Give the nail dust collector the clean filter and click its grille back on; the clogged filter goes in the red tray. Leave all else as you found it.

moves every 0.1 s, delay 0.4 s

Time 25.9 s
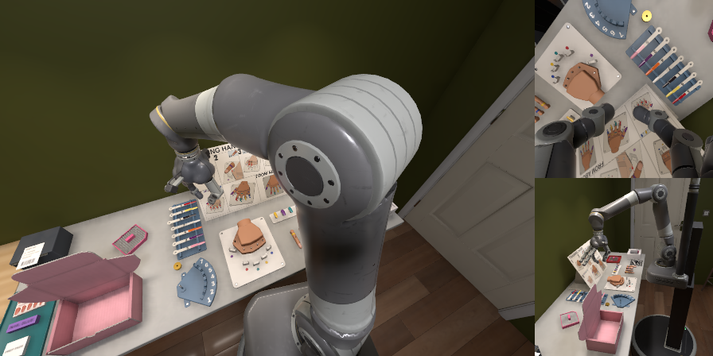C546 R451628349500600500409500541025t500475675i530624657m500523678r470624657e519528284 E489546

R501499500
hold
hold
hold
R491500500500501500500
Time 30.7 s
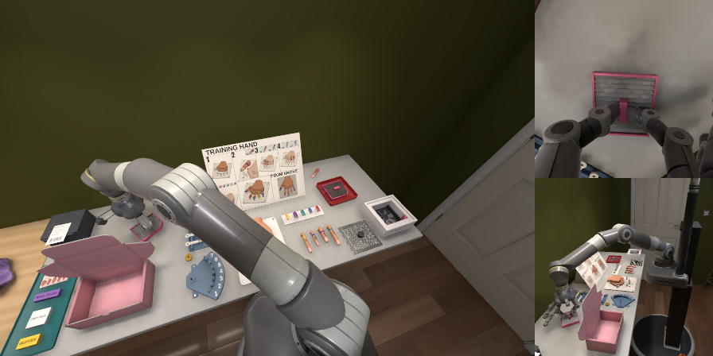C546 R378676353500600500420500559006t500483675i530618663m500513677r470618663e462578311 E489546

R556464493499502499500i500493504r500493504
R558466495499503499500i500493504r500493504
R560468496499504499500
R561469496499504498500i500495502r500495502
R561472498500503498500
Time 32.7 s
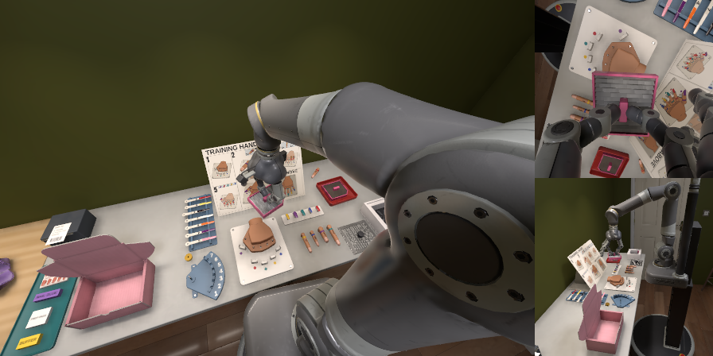C546 R506627352499600500438499579006t500484675i530595676m500513678r470595676e537524265 E489546

R567509509500505499500
R566511509500505499500
R566514509500506499500
R565515509500506499500
R565516509500505499500
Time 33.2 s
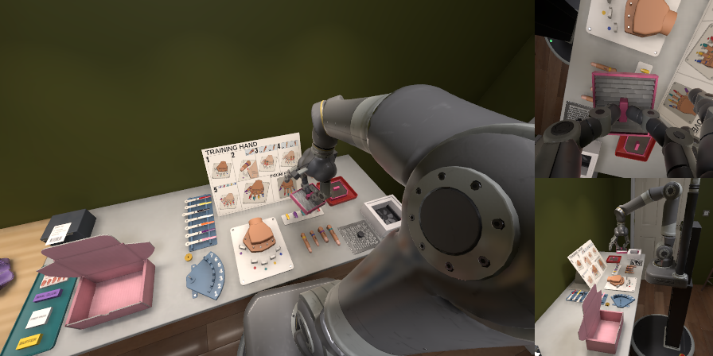C546 R543630356499600500447499585006t500484675i530595676m500513678r470595676e540525263 E489546

R565518509500505498500
R565520508500506498500e502510548
R565521508501506499500
R564522508501505499500
R563524506501504499500
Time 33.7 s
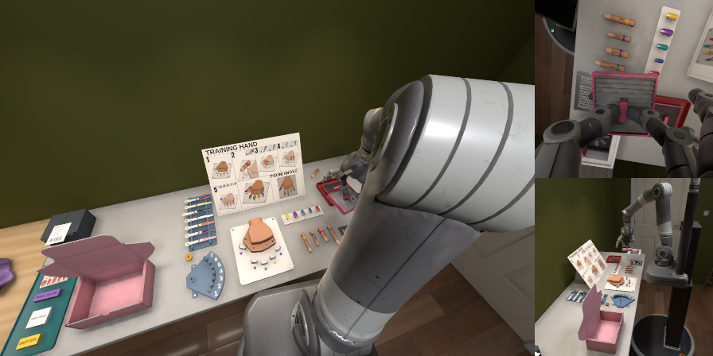C546 R579638361499600499456500590006t500484675i530595676m500513678r470595676e539525280 E489546

R559524505501504499500
R553523504500504498500
R541519503500503498500
R527515502501502499500
R513511501
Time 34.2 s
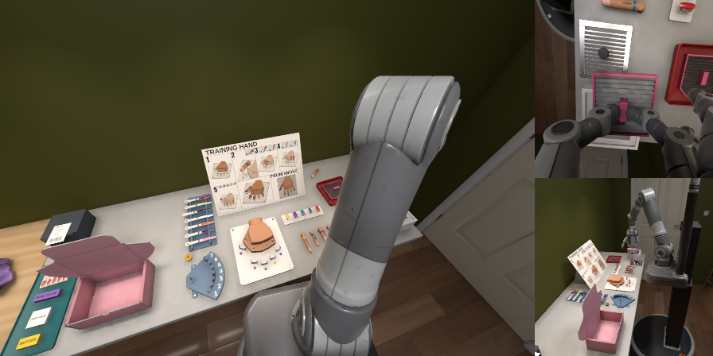C546 R614651364498600499465500594006t500484675i530595676m500513678r470595676e545534307 E489546

R504508501
R500505501
hold
hold
hold
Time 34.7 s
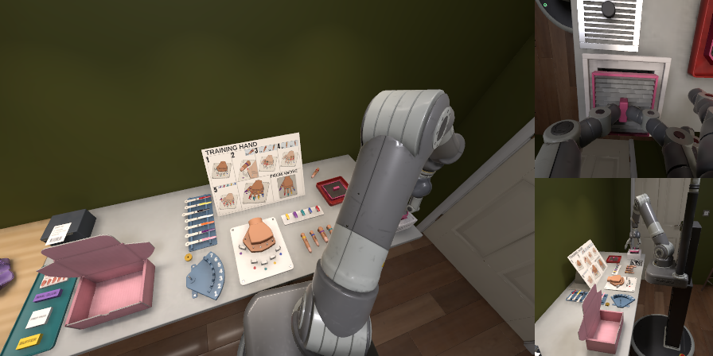C546 R630660365499600499469500595006t500484675i530595676m500513677r470595676e557543320 E489546

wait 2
R500502500
R499504501
R499505501
R500505500
R500505499
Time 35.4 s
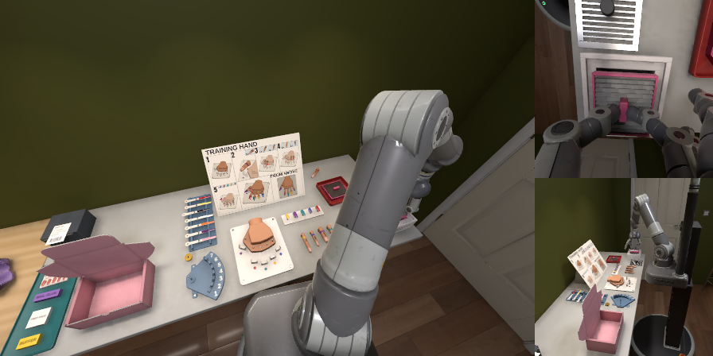C546 R630661366500600500469500595006t500484675i530595676m500513678r470595676e557544320 E489546

R500504500
R499504500
R500505500
R500505500
R500505500
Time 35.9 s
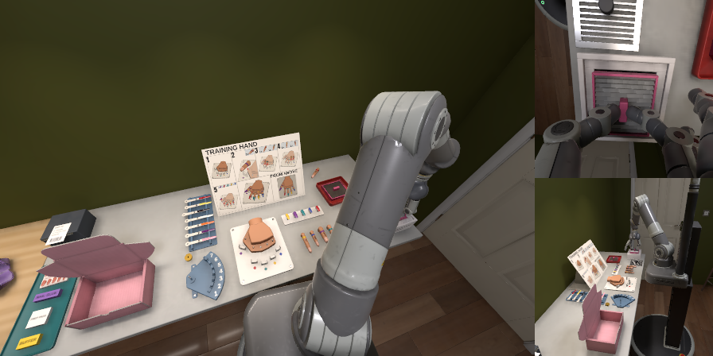C546 R630664366500600500469500595006t500484675i530595676m500513677r470595676e557544321 E489546

R500505500
R500505500
R500504500
R500504499
R500505499
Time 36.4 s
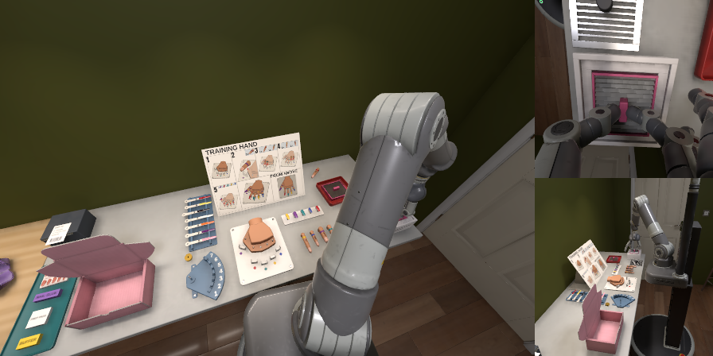C546 R630666366500600500469500595006t500484675i530595676m500513678r470595676e558545322 E489546

R500505500
R500504500
R500504500
R500505500
R500505500
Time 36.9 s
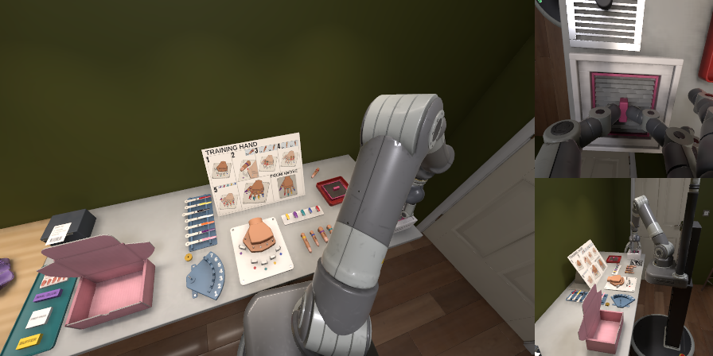C546 R630669366500600500469500595006t500484675i530595676m500513678r470595676e559546323 E489546

hold
hold
R499501500
hold
Rt500511495m500484493
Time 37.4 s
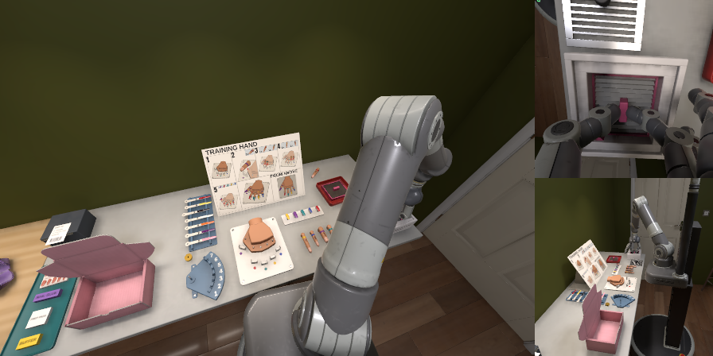C546 R630672366500600500469500595006t500484675i530595676m500513678r470595676e559547324 E489546

Rt500504499m500494498
R500502500t500499500m500501500
R500501500t500498500m500502500
R500499500t500496500m500503500
R500492500t500495500m500504500
R499484500t500495500i500508496m500505500r500508496e493495496
R495479497t500488500i500519490m500512500r500519490
R488478493t500490500i500520488m500511500r500520488
R475484484i500518488r500518488
R462492476i500512491r500512491
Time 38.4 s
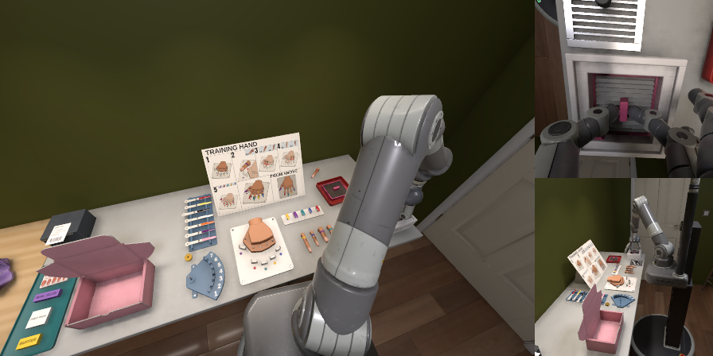C546 R630670366500600500469500595014t500480675i530595676m500517678r470595676e559547323 E489546

R455499473i500508493r500508493
R455504473499501500500
R459511475i500502498r500502498
R464516478i500503497r500503497
R476517485i500503497r500503497
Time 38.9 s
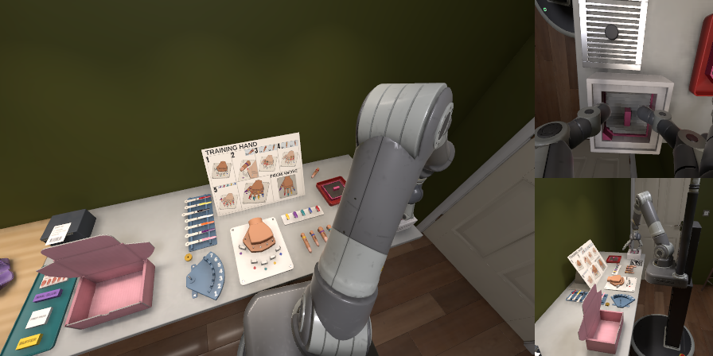C546 R619661359500600500469500595036t500469675i530620661m500529678r470620661e550538313 E489546

R488516492i500505496r500505496
R496510498i500503497r500503497
R499503500
Ri500505496r500505496
Ri500505496r500505496
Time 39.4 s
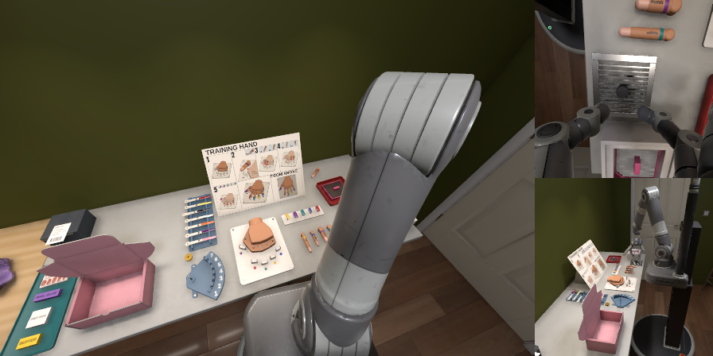C546 R599667347501600500470500595037t500469675i530620662m500529678r470620662e543531300 E489546

R500501500
R500508499i500503497r500503497
R499515498
R500519499
R500519499t500503500i500501499m500496500r500501499
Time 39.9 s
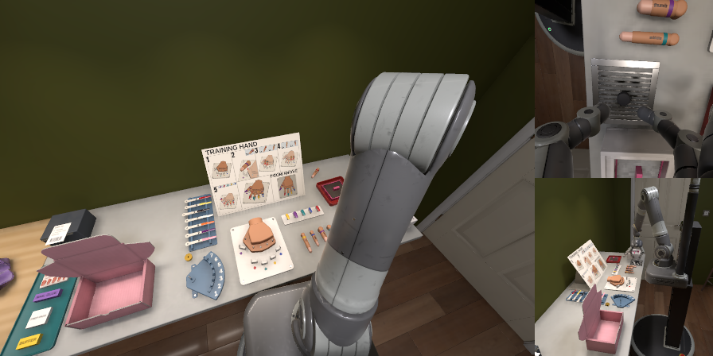C546 R597670346500600500470500595037t500469675i530621660m500529678r470621660e543531302 E489546

R500516500t500504500
R500512500m500495500e501505510
R499506500501500500500t500504500m500495500e500503506
Rt500504500m500495500
Rm500495500
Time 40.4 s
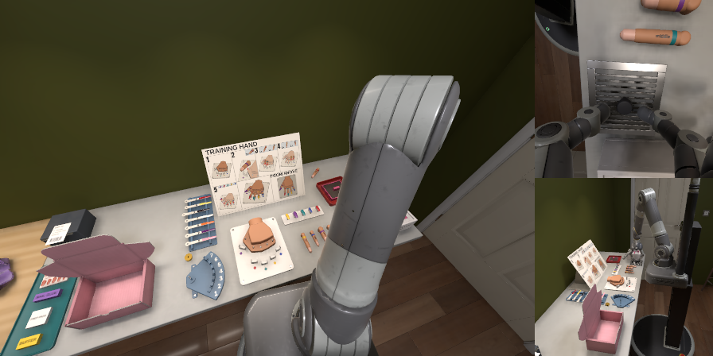C546 R597678345500600499470501595036t500469675i530624657m500529678r470624657e545534308 E489546

Rt500504500m500495500
R500500500t500504501m500501500
hold
Rt500509497i500497503m500483494r500497502
Rt500519491i500493506m500466484r500493506
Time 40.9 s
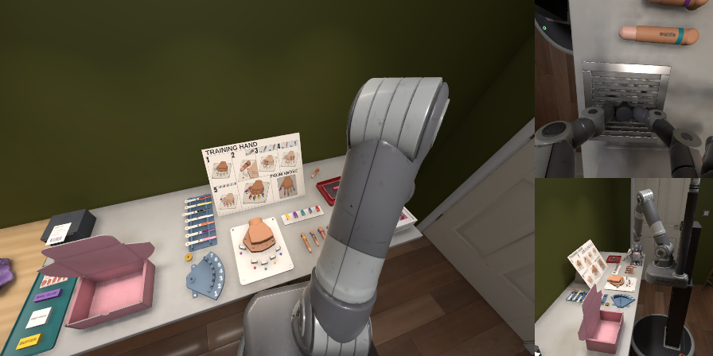C546 R597681345500600500470500595024t500475675i530624657m500522678r470624657e546536310 E489546

R500499500t500528485m500455474r500492506
R500492500i500492506m500457475r500492506
R500483500t500528486i500492506m500456475r500492506
R502471501i500492506r500492505
R504460502t500527487i500492505r500492505
R508454505i500492505r500492505
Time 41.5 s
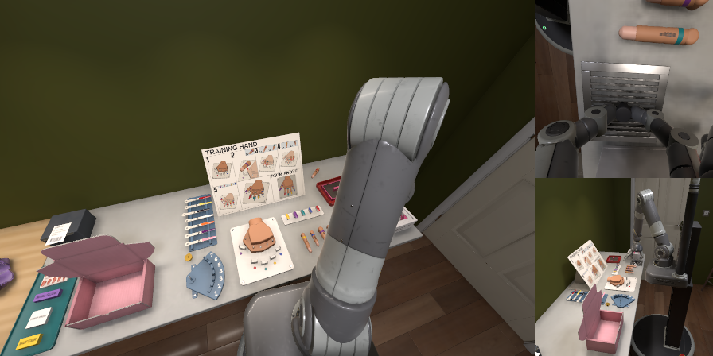C546 R597681345500600500470500595016t500479675i530619662m500518677r470619662e546536310 E489546

R513453508i500492505r500492505
R520456512i500492505r500492504
R526460516r500492504
R533469521r500493504
R538481523
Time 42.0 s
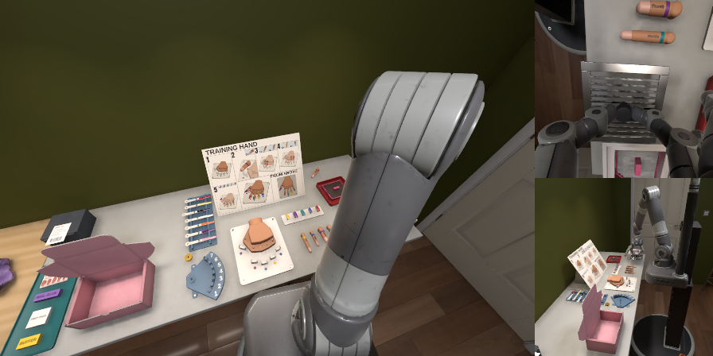C546 R599664346500600501469499595016t500479675i530607670m500518677r470607670e542530298 E489546

R541498525
R540512524500499500500
R532526519
R522534513e516522531
R512532507
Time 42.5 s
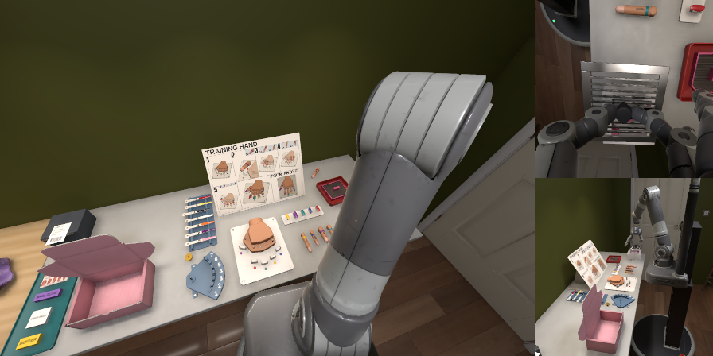C546 R614645356500600500469500595016t500479675i530599675m500518677r470596676e545531301 E489546

R504525502
R501516499
R500509499
R499504500
hold
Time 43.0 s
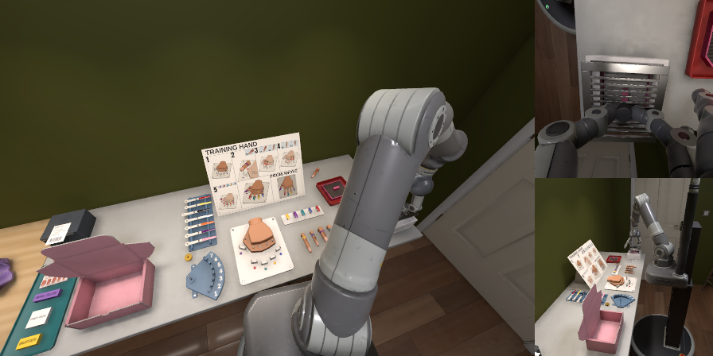C546 R630658365499600499469501595016t500479675i530599675m500518677r470595677e555543320 E489546

hold
hold
hold
R500500499501500500500
R501500497
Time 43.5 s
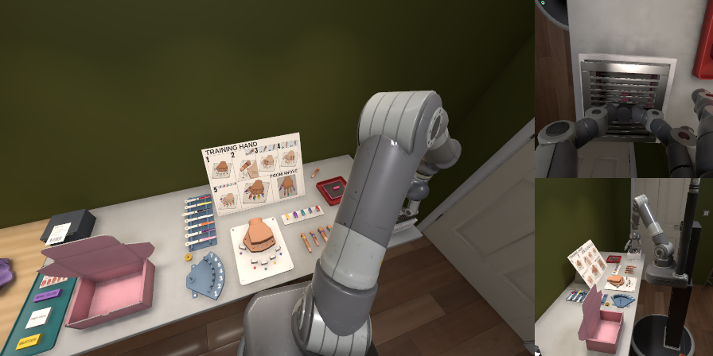C546 R630663365500600500469500595016t500479675i530599675m500518677r470595677e556545322 E489546

R501499496501500500500
R501500497502500500500
R501501497
R501503497501499501500
R500504498
R500505499501500500500
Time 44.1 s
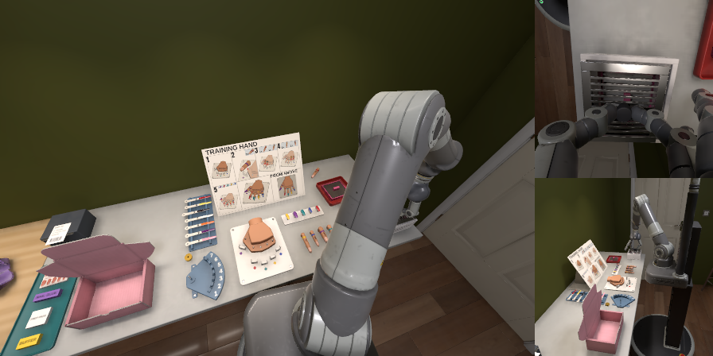C546 R630663364500600501469499595016t500479675i530599675m500518677r470595677e556544321 E489546

R500505500
R500505500m500455473
R500507500
R500508500
R500510500t500525489
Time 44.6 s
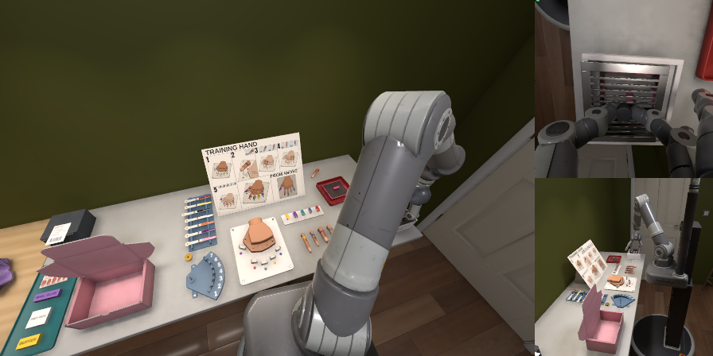C546 R630665363499600503468496595016t500479674i530599675m500519678r470595677e558544320 E489546

R500512500t500526488
R500514500
R500516500
R501501501500500500500
R500501501
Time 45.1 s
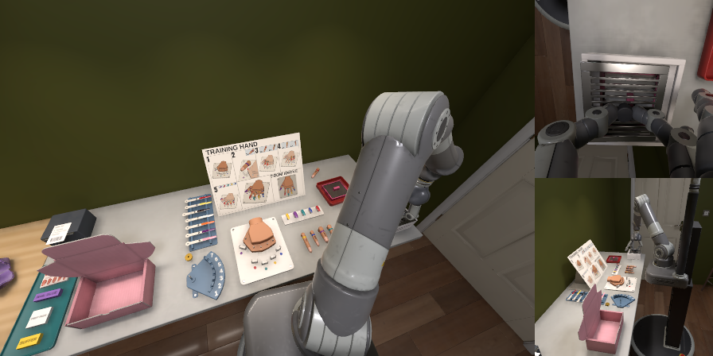C546 R631666363500600503468497595016t500480674i530599675m500520678r470595677e558544321 E489546

R500501500502500501500
R500501499
hold
hold
R499501499
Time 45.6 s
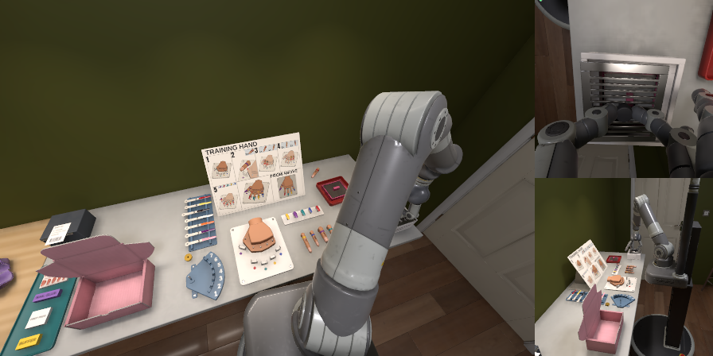C546 R631666363500600501468499595016t500480674i530599675m500519678r470595677e557544321 E489546

R499499499
R499496499
R499494501
R499493503
R498495505
